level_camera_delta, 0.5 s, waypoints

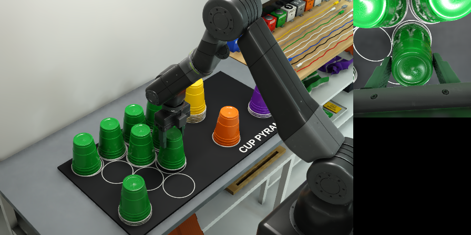R 8 1023 1100, 0 100 0, 71 0 71, 66. Base. Camera 1143, 1 65 76, 100 -2 0

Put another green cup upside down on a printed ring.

R500514499500500500520 B500500500
